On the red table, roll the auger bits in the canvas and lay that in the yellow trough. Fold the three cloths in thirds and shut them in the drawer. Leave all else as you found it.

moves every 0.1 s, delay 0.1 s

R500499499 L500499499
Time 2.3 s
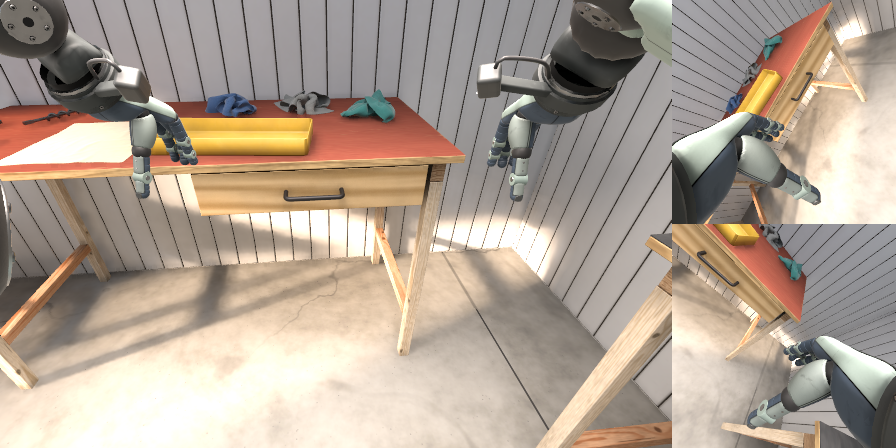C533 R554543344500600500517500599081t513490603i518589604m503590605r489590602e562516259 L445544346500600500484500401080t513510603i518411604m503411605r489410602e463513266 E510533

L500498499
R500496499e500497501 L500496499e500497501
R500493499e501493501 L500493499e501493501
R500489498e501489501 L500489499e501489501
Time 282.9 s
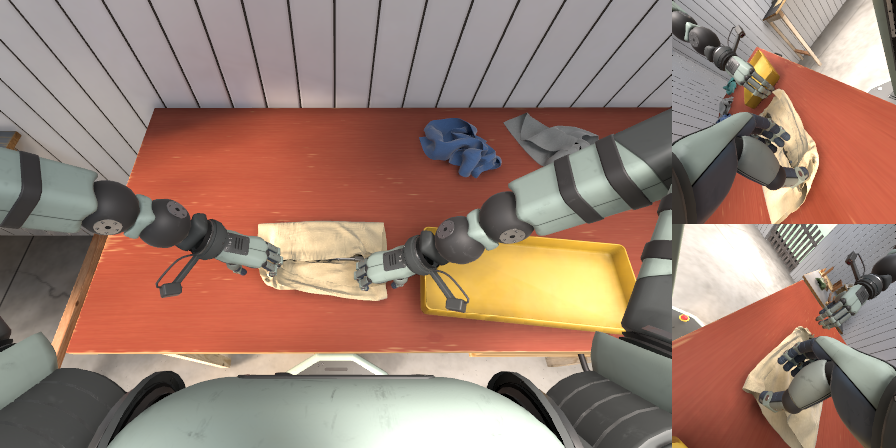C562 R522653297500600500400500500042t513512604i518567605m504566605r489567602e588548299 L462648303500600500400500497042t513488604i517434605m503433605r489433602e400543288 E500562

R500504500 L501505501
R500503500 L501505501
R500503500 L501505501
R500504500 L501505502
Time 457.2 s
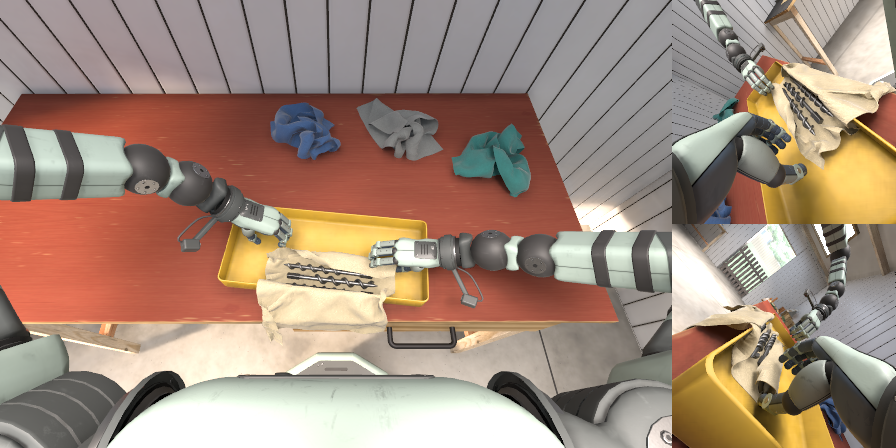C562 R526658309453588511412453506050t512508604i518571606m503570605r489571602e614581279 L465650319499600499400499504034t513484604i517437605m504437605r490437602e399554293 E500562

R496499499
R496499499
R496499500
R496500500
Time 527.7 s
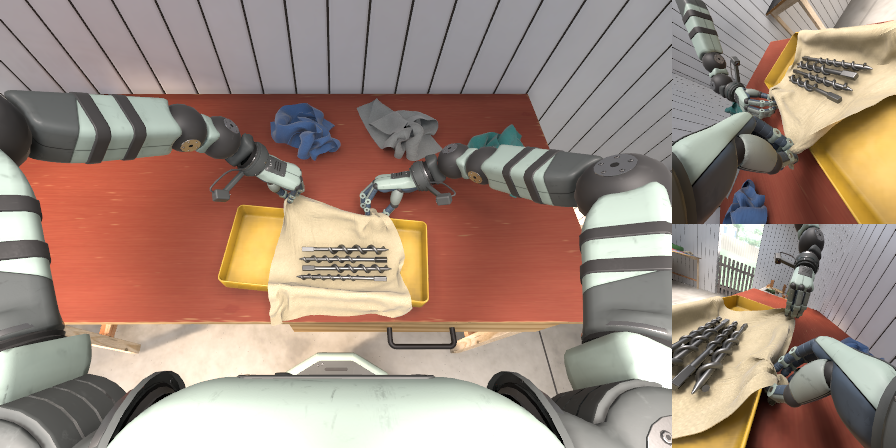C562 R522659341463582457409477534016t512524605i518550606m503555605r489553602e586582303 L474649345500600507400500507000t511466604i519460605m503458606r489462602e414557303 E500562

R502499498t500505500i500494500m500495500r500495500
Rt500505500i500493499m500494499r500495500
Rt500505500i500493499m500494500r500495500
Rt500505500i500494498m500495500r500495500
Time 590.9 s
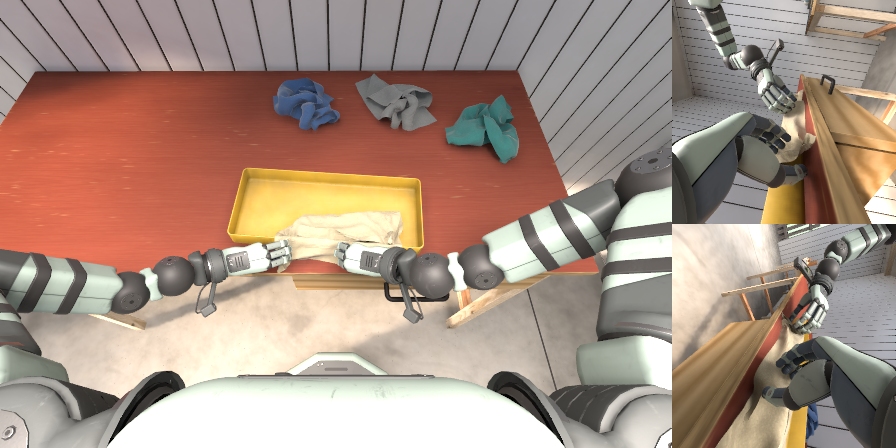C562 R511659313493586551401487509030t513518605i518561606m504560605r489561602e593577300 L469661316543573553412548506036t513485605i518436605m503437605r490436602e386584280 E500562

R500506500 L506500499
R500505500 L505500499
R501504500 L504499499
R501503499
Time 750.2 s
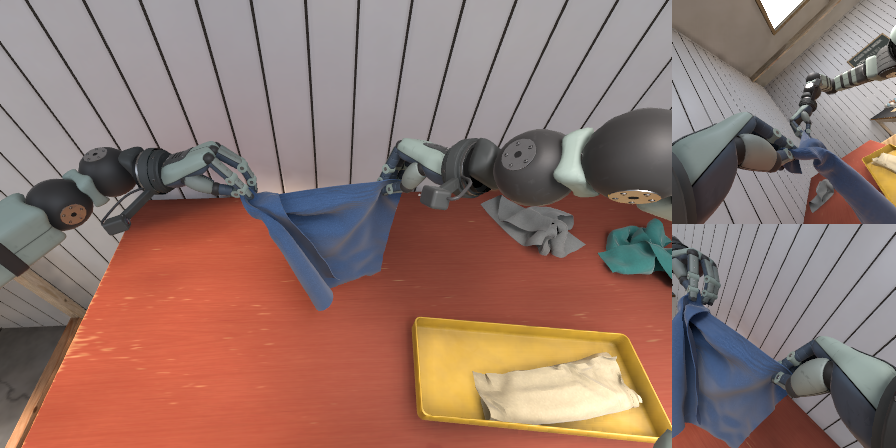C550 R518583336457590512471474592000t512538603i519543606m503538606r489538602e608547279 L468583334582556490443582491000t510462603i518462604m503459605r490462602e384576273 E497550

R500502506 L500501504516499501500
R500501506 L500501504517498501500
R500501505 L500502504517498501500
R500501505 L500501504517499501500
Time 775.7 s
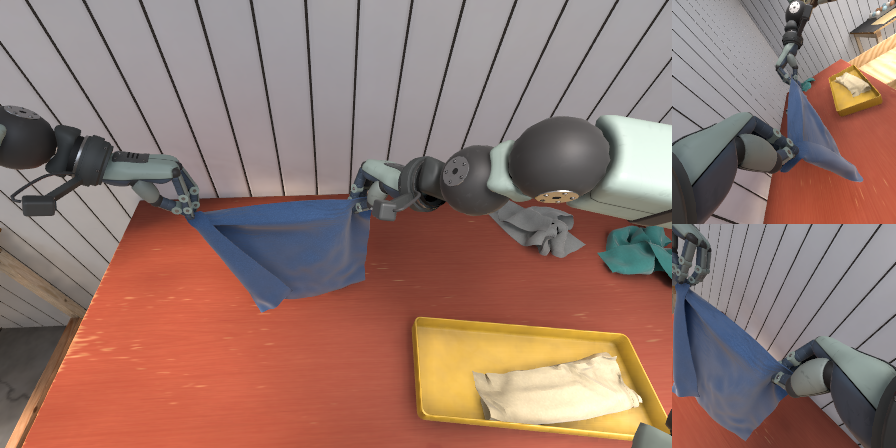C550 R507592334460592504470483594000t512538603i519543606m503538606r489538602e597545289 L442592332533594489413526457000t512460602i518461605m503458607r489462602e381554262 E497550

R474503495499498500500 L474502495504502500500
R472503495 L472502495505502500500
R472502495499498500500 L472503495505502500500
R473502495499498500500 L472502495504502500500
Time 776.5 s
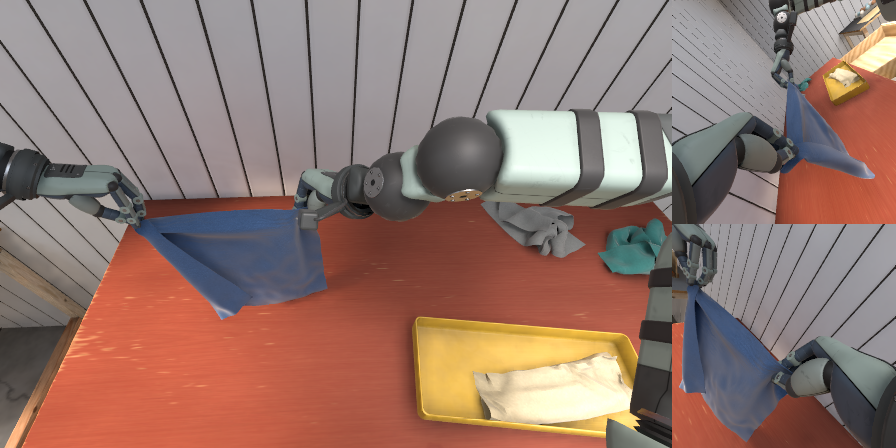C550 R485594331460592499465485592000t512538603i519543606m503538606r489538602e577541299 L420594329533594499411531466000t512460602i518461605m503458607r489462602e379555255 E497550

R486514500499498501500 L486514499503502500500
R499519503 L499519503
R510522506 L511522506
R517522508 L518521508
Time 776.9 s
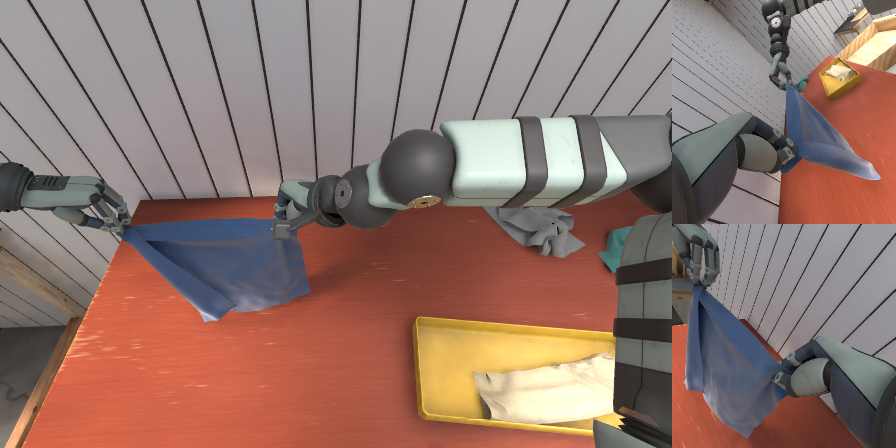C550 R481601333460592498463486592000t512538603i519543606m503538606r489538602e576546302 L416601330533594502410532469000t512460602i518461605m503458607r489462602e380557256 E497550

R520520508 L519519508501500500500
R521516508 L521516508
R522513509 L523513509
R524511510e520516496 L524510509
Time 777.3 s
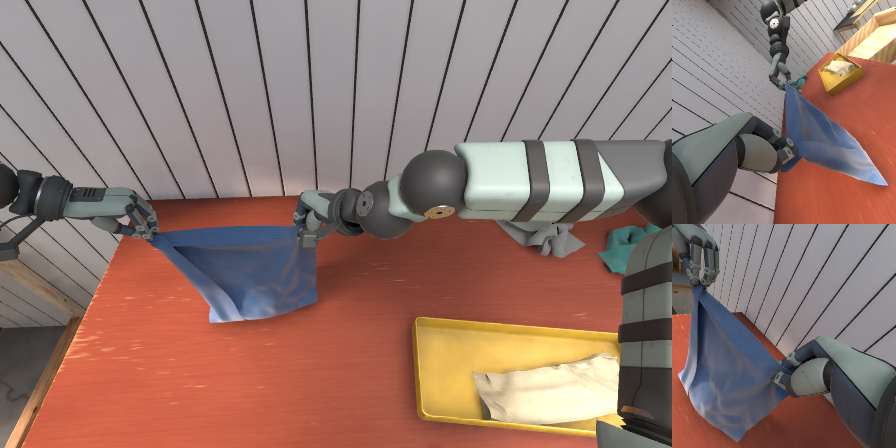C550 R488609336460591498463486592000t512538603i519543606m503538606r489538602e583552302 L424609334533594502410532470000t512460602i518461605m503458607r489462602e380560260 E497550

R526510511e522516494 L525510510
R526509511e520514493 L526509510
R525510510 L525509510
R524509510 L524508511
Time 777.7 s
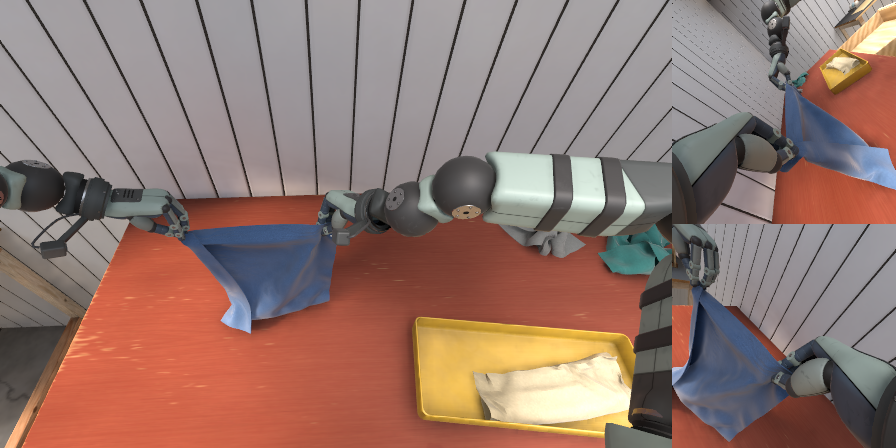C550 R498613341460591497463486592000t512538603i519543606m503538606r489538602e592557298 L434613338533594502410532470000t512460602i518461605m503458607r489462602e382561265 E497550

R525508511 L524508511
R525508512 L525508511
R525508512 L525507511e511507519
R525507513 L525506512
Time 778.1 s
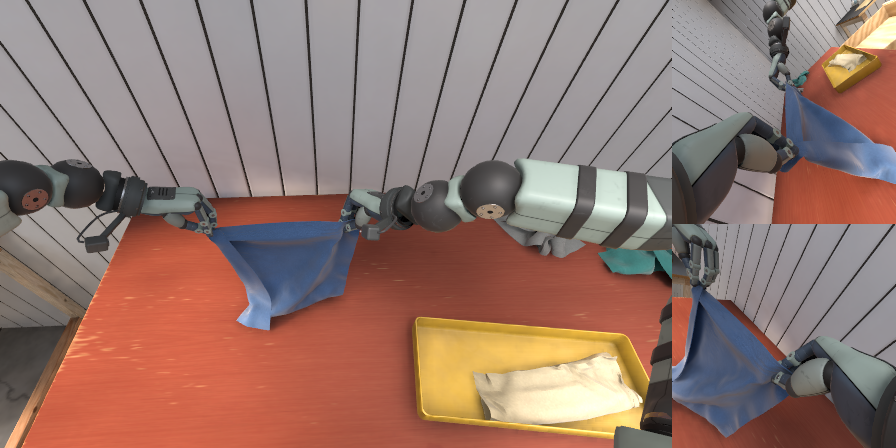C550 R508617346460591497463486592000t512538603i519543606m503538606r489538602e598561295 L443617344533594502410532470000t512460602i518461605m503458607r489462602e386563273 E497550

R524506512501500500500 L524506512
R523506511 L522506511
R520506509 L520506509
R516504508 L516504507
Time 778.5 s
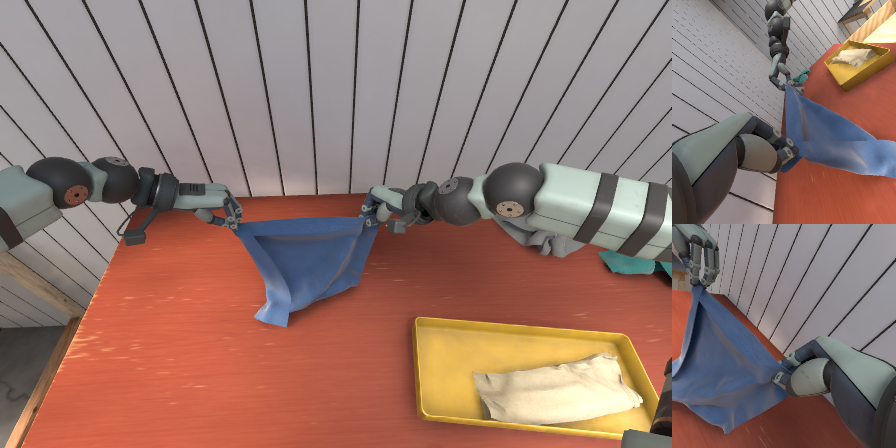C550 R518620352460591498463485592000t512538603i519543606m503538606r489538602e603563291 L454620349533595502410532469000t512460602i518461605m503458607r489462602e390564279 E497550

R511503505 L511502505
R506501502 L506501502
hold
hold
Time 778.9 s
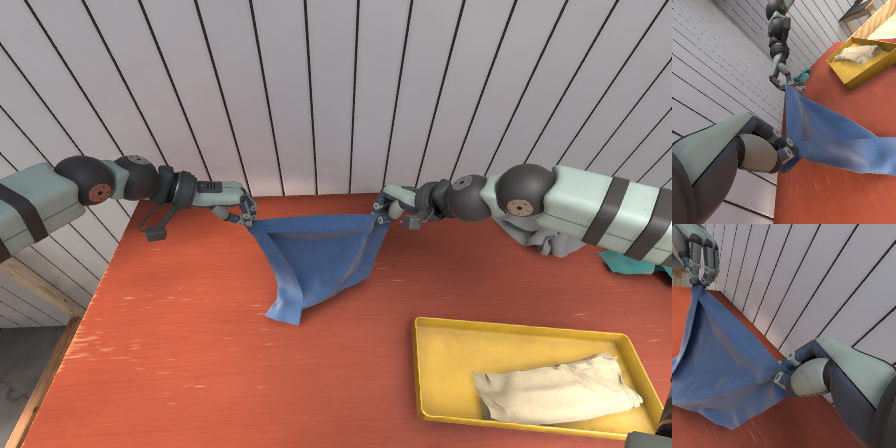C550 R521621353460591498463486592000t512538603i519543606m503538606r489538602e604564290 L457621351533595502410532469000t512460602i518461605m503458607r489462602e392565281 E497550

L499499498
hold
hold
hold
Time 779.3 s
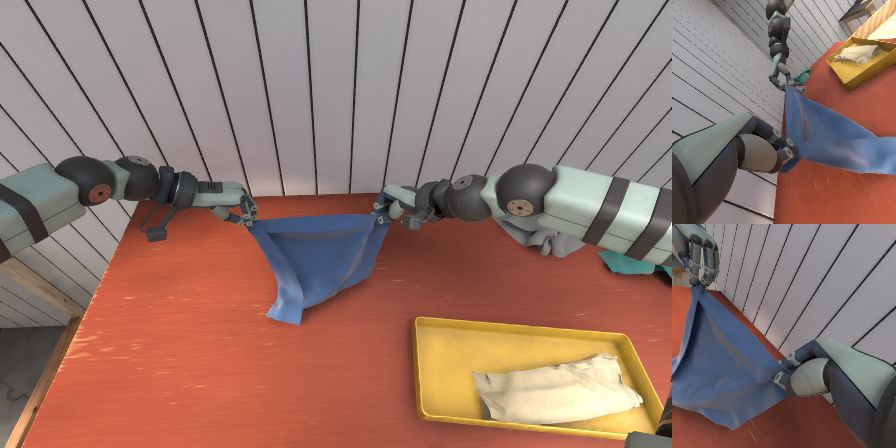C550 R521621353460591498463485592000t512538603i519543606m503538606r489538602e604564290 L456621351533595502410532469000t512460602i518461605m503458607r489462602e392565281 E497550

hold
hold
L499499499
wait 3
R499505501500500499500 L499505501
R498511503499501498500 L498511503501501500500
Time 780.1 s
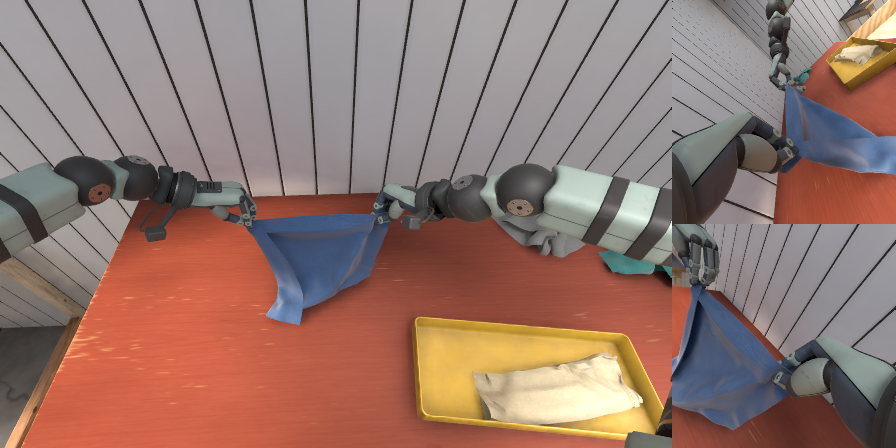C550 R521621353460591498463485592000t512538603i519543606m503538606r489538602e603564291 L456621351533594503410532469000t512460602i518461604m503458607r489462602e392565282 E497550

R496517506499501498500 L497518505502501501500
R495521508499501497500e487510513 L495521507502501501500
R494523508499501497500e487513513 L495524508502502502500
R494523507499501497500e486511513 L495524508502502502500
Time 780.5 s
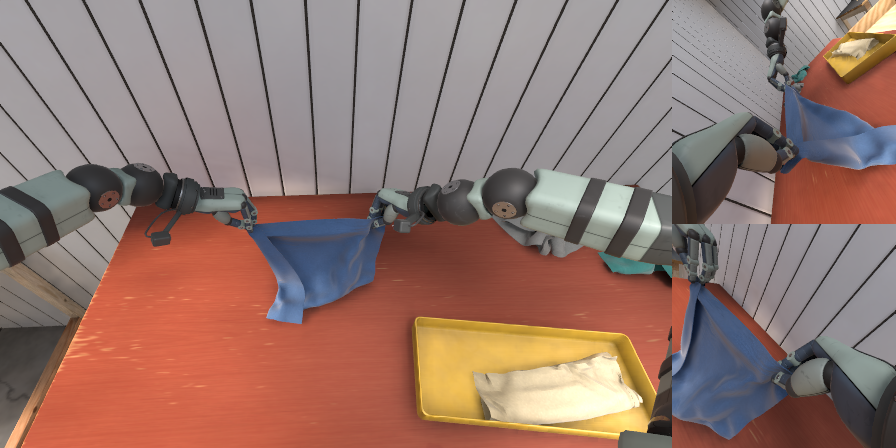C550 R519629356463593497463489592000t512538603i519543606m503538606r489538602e599567295 L454629354532595504409531472000t512460602i518461604m503458607r489462602e394568285 E497550

R494522507499501497500 L496523507503502501500
R495523507499501497500 L495524507503501501500
R494522508499502497500 L494524507503501502500
R494523508499502497500 L494523507502501502500
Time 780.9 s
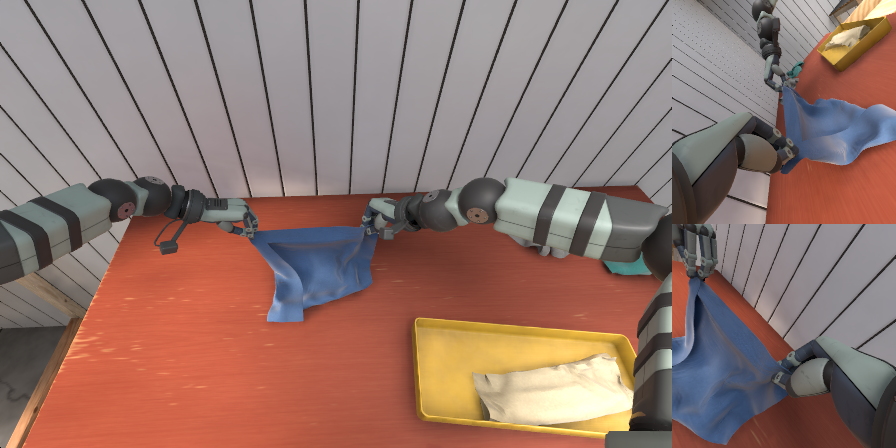C550 R517640360467594496464492593000t512538603i519543606m503538606r489538602e593571300 L452640358530595506408530475000t512460602i518461604m503458607r489462602e398574288 E497550

R493523508499502497500 L494523507503501502500
R493523507499501497500 L494523507503501502500
R493522508499501497500 L494523507503501502500
R493522507498502497500 L494523507503501501500
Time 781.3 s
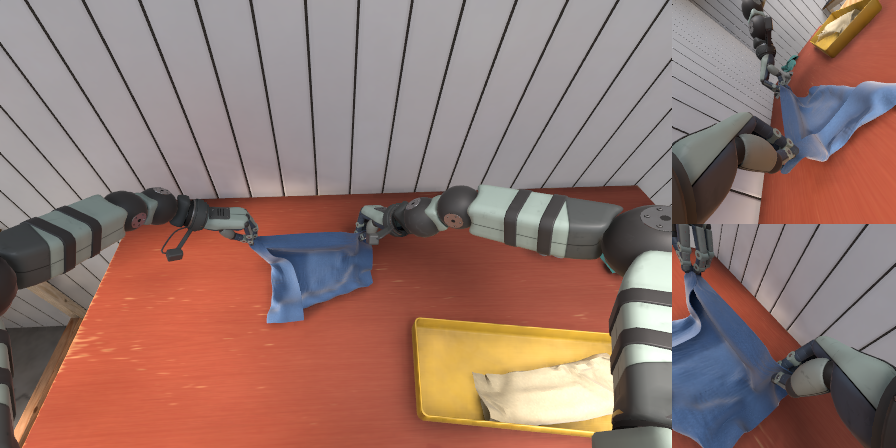C550 R514649364471596495466495594000t512538603i519543606m503538606r489538602e586575304 L449650361527596509407529478000t512460602i518461604m503458607r489462602e402579291 E497550

R493522507498502497500 L493524507503501502500
R493522507499502497500 L493523507503501502500
R493520507499502498500 L494521506503501502500
R494518506499502498500 L495519505503501501500
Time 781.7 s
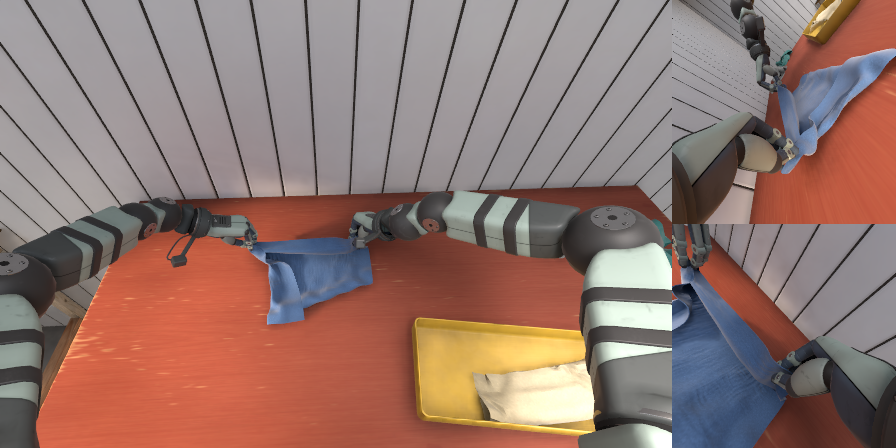C550 R511659367475597493468499595000t512538603i519543606m503538606r489538602e578580307 L446660365525596513406527480000t512460602i518461604m503458607r489462602e407586294 E497550

R496514504 L496514504503500501500
R497510503500501498500e488511503 L497509502502500501500
R499505501 L499504500
hold
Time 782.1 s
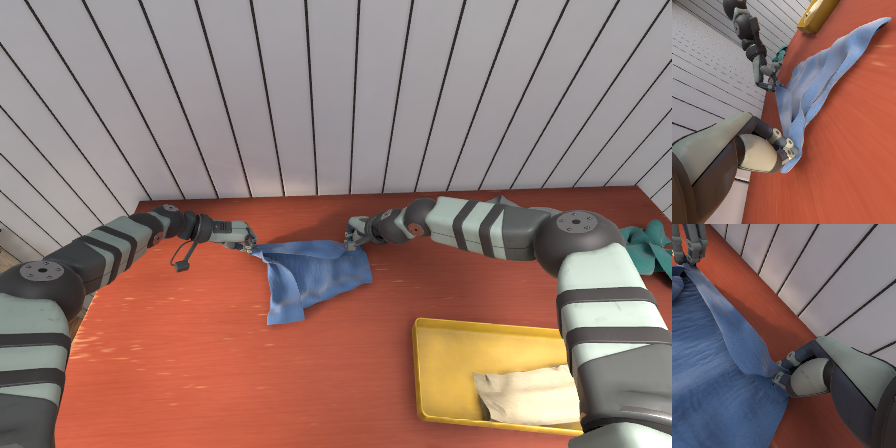C550 R509664369477597492470501595000t512538603i519543606m503538606r489538602e574583308 L445665367524596515405526482000t512460602i518461604m503459607r489462602e410591295 E497550

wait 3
Lt506469480
L500499498t505474484i497516491m502512493r500498500
L499499498t502492495i499502498m501500497r499490501
L498499498t501514502i501486502m501489499r499483500
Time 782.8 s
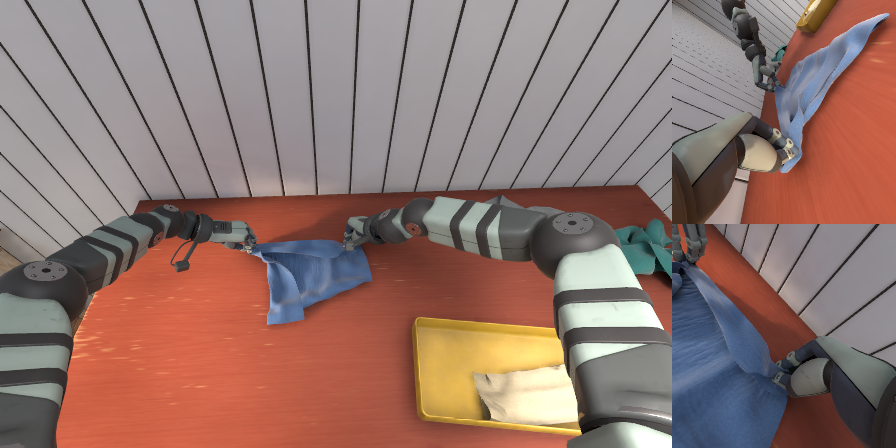C550 R509664369478597493470500595000t512538603i519543606m503538606r489538602e574583308 L445666367524596515405526482000t512460602i518461604m502458607r489461602e410591295 E497550

L497499499t501521503i500483501m500484499r500485500
L497499498t500524503m501484499r501491499
L498499498t500514501i499491499r501493500
Lt500504500m501497500
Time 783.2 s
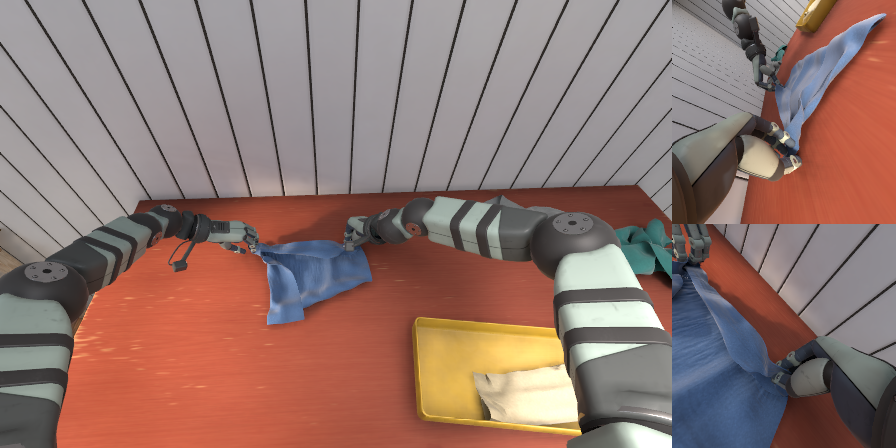C550 R509664369478597493470500595000t512538603i519543606m503538606r489538602e574583308 L443666367524596515405526482023t513479605i518444606m503442605r489445602e410591294 E497550

L499498498
Li500499500
hold
hold
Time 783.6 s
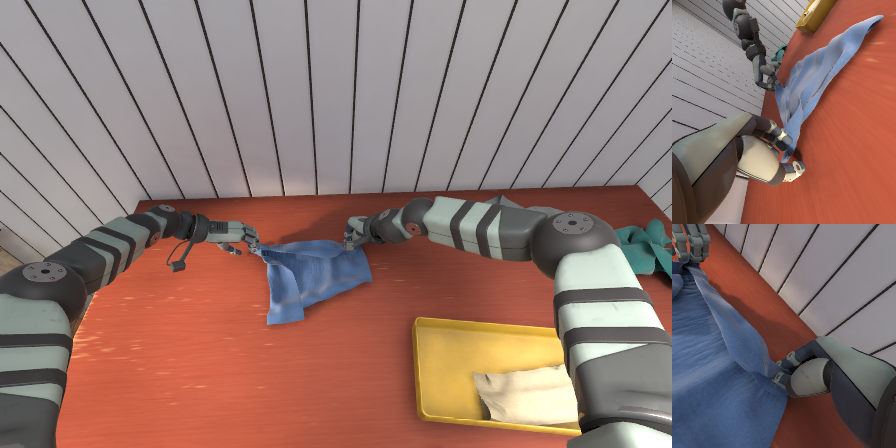C550 R510664369478597493470500595000t512538603i519543606m503538606r489538602e574583308 L443666367524596515405526482027t513480605i518441605m504441605r489441602e410591294 E497550

L501499499
L500499498
L497496496
L492492494500499500500
L488487491500498500500
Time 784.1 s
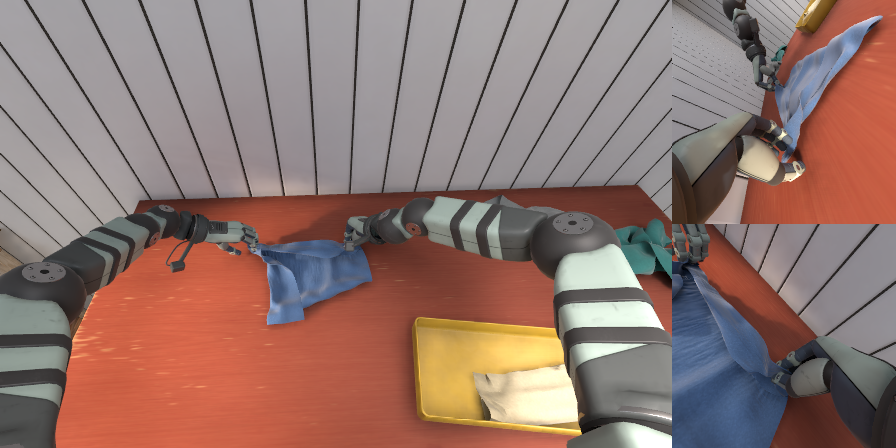C550 R509664369477597493470500595000t512538603i519543606m503538606r489538602e574583308 L441665366524596515405526482027t513480605i518441605m504441605r489441602e408589293 E497550

L486484488499498501500
L488484483
L493485480497500501500
L498486477497500501500e483486488
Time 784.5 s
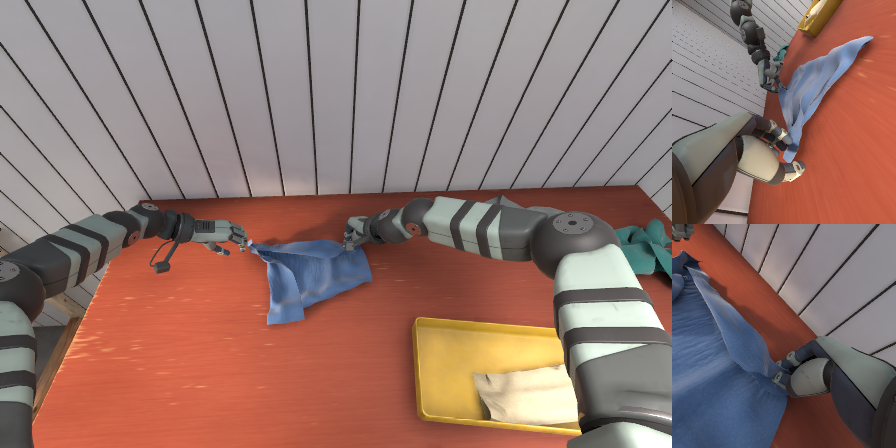C550 R510664369478597493470500595000t512538603i519543606m503538606r489538602e574583308 L436659361523596515406525479027t513480605i518441605m504441605r489441602e400582289 E497550

L501486476496501501500e485488488
L502487476496501501500
L502487477496501501500
L501488478496501501500
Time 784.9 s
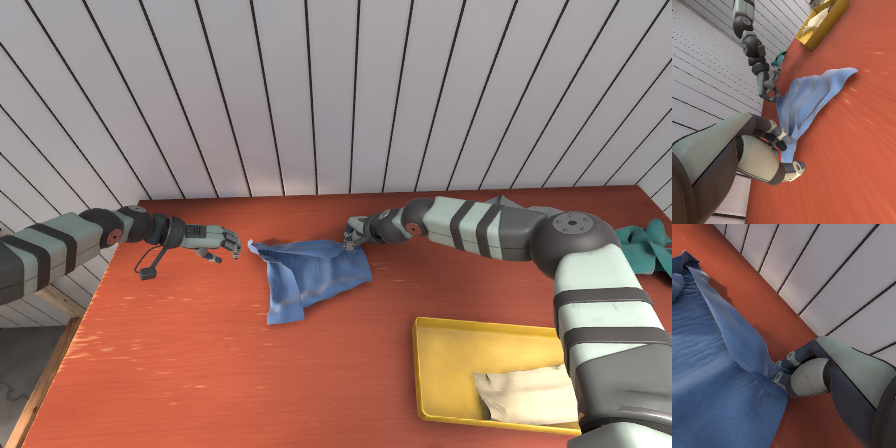C550 R509664370478597493470500595000t512538603i519543606m503538606r489538602e574583308 L436654352521597509405523479027t513480605i518441605m504441605r489441602e393576283 E497550

L501490481497501501500
L502492484498501501500
L502494488498501501500
L501496493
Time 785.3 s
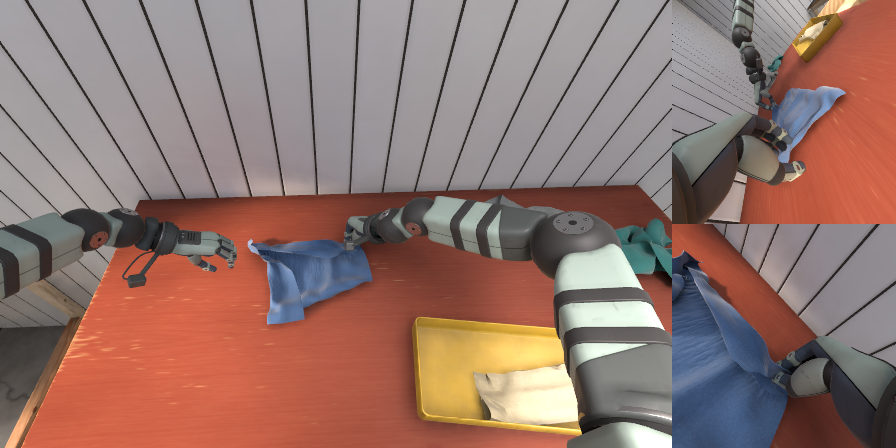C550 R510664370478597493470500595000t512538603i519543606m503538606r489538602e574583308 L437650345520598505404521479027t513480605i518441605m504441605r489441602e390572280 E497550

hold
hold
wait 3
L502499499
hold
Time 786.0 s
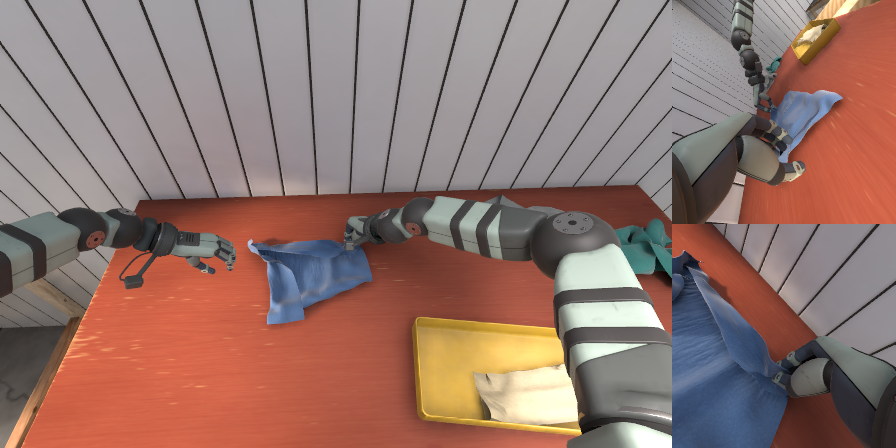C550 R510664370478597493470500595000t512538603i519543606m503538606r489538602e574583308 L437650344520598504404520479027t513480605i518441605m504441605r489441602e390571279 E497550

hold
hold
L499501504501500499500t500504500i500496500m500496500r500496500
L498503511502500498500
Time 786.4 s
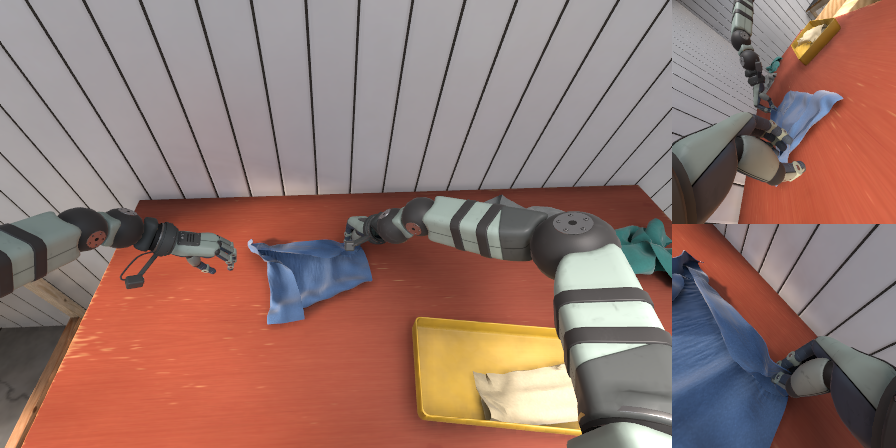C550 R510664370478597493470500595000t512538603i519543606m503538606r489538602e574583308 L437650344520598505404521479028t513481605i518441605m504440605r489440602e390572280 E497550

L496505517504500497500
L495506521505500496500
L494507524505500496500
L495507524505500497500
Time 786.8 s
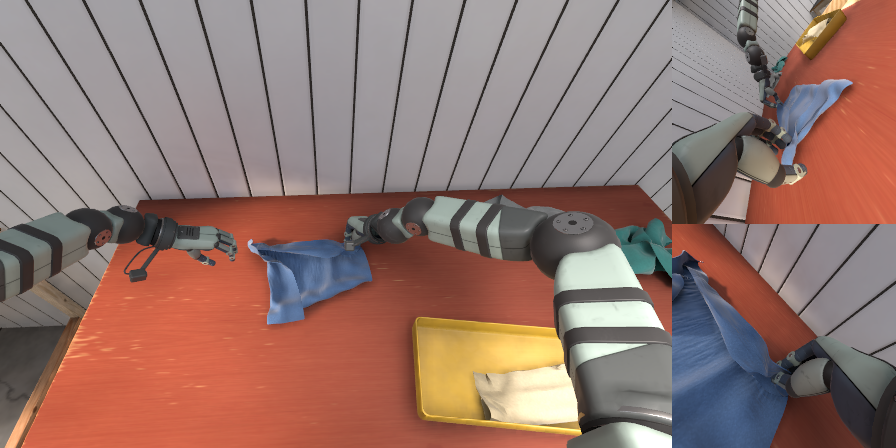C550 R510664370478597493470500595000t512538603i519543606m503538606r489538602e574583308 L434653353525596510406527481034t513484605i518437605m504437605r489437602e394577284 E497550

L496507522505500497500
L496506519504500497500
L496504514503500498500
L498502510502500498500
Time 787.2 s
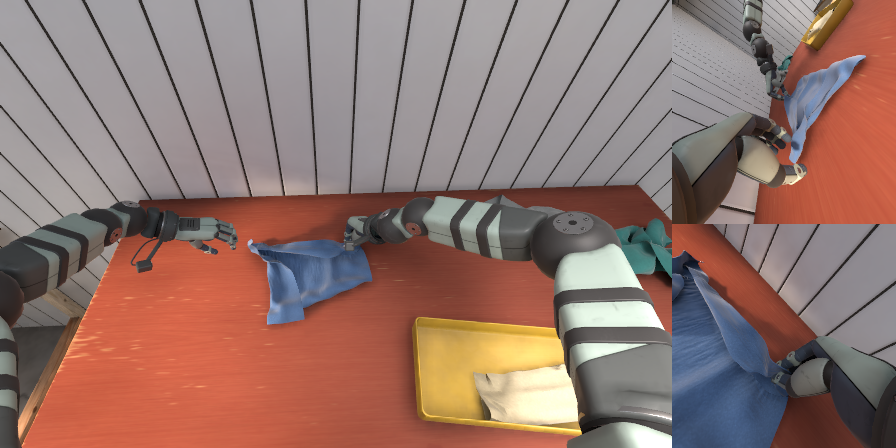C550 R510664369478597493470500595000t512538603i519543606m503538606r489538602e574583308 L432656362529594515407532483034t513484605i518437605m504437605r489437602e400585289 E497550

L499501504
L500500500501500500500
hold
hold
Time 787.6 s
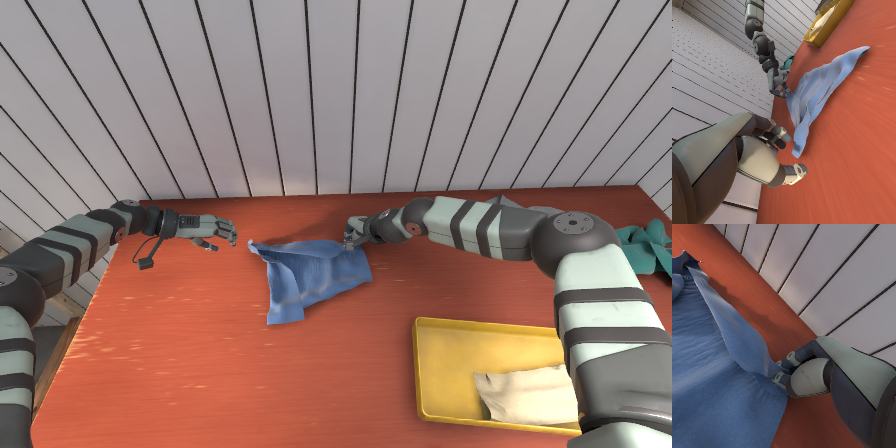C550 R510664369478597493470500595000t512538603i519543606m503538606r489538602e574583308 L432656363530594516407533483034t513484605i518437605m504437605r489437602e402586290 E497550

hold
hold
L504499500500497500500t500496500i500503500m500504500r500504500
L508499501500495500500t500495500i500501500m500501500
L512499502499493499500t501482496i499508499m500505499
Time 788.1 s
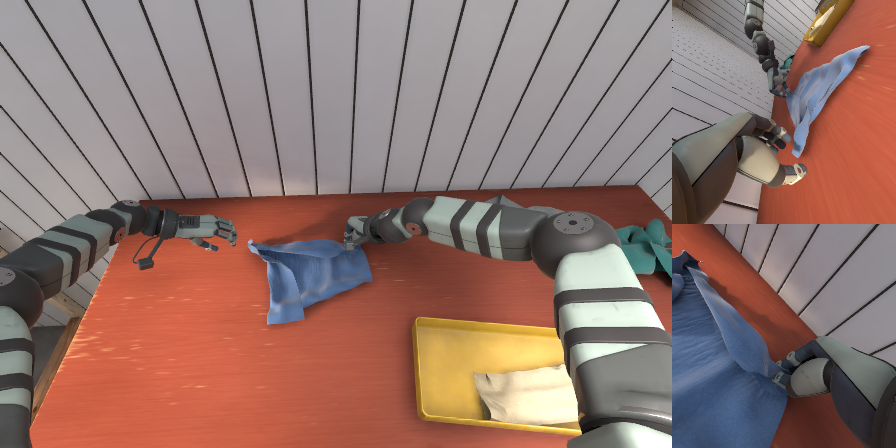C550 R510664369478597493470500595000t512538603i519543606m503538606r489538602e574583308 L433656364530594517407533481031t513483605i518439605m504439605r489439602e401586289 E497550

L514500503499492499500t500498500i500501500m500502500
L514500504499491499500t500494499i500504500m500503500
L514500504499491499500t499507502i500499501m500500501
L515500504499490499500
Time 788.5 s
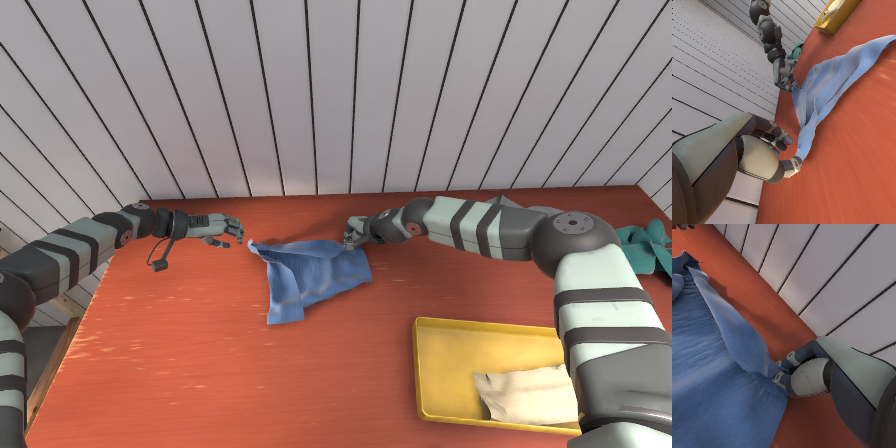C550 R510664370478597493470500595000t512538603i519543606m503538606r489538602e574583308 L438657366529594519411534470020t513475604i518442605m504442605r489441602e400586288 E497550

L514501503499490500500
L513503503499491500500
L511506503500493499500t500501500
L508510502500494499500
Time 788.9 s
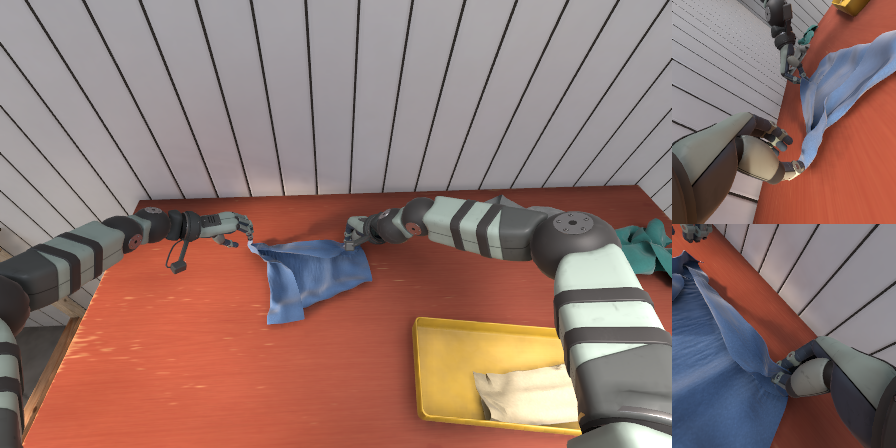C550 R509664370478597493470500595000t512538603i519543606m503538606r489538602e574583308 L443658368527594521416534458025t512479605i517441606m504441606r489441602e399587288 E497550

L506513500500495500500
L504512500500497500500
L503511499500498500500
L503508500500498500500
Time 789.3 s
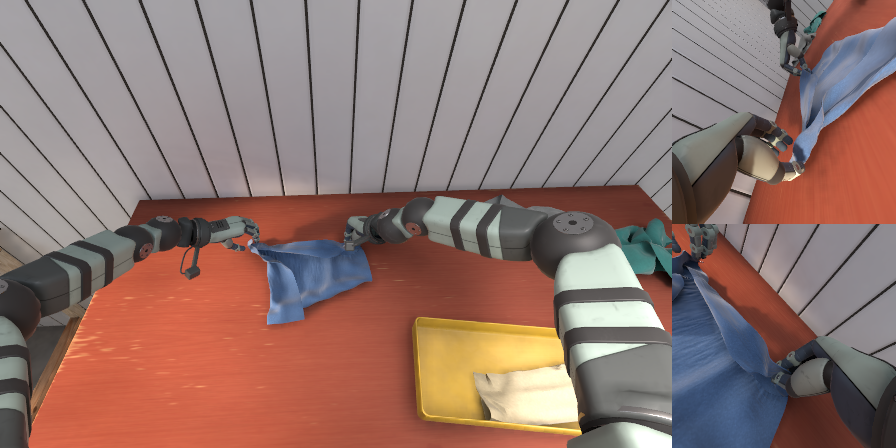C550 R510664370478597493470500595000t512538603i519543606m503538606r489538602e574583308 L445663369526594522419534453026t512480605i517441606m504441606r489441602e401591288 E497550

L502505499500498500500
L501502499
hold
hold
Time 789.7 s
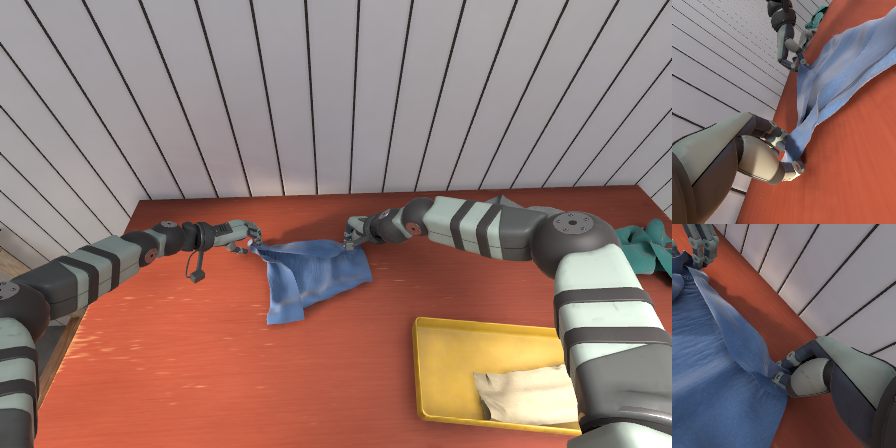C550 R509664370478597493470500595000t512538603i519543606m503538606r489538602e574583308 L445666369526594523420534451026t512480605i517441606m504441606r489441602e401592288 E497550

hold
Lt500495500i500505500m500505500r500504500
Lt500494500i500506500m500506500r500506500
Lt500494500i500506500m500506500r500506500
Lt500494500i500507500m500506500r500506500
Lt500495500i500506500m500506500r500506500
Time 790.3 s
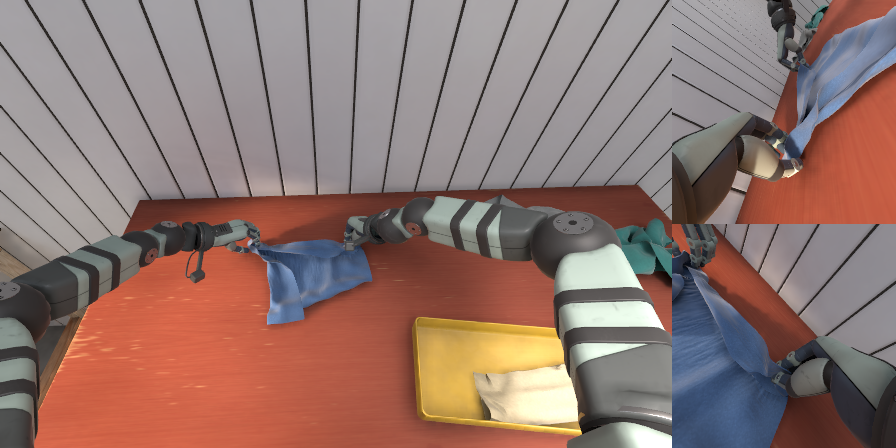C550 R509664370478597493470500595000t512538603i519543606m503538606r489538602e574583308 L445666369526594523420534451014t512474605i517447606m504447606r489447602e401592288 E497550

Lt500495499i500507499m500506499r500506500
Lt500494499i500507499m500507499r500506500
Lt500495500i500506500m500506500r500506500
Li500505500m500505500r500506499
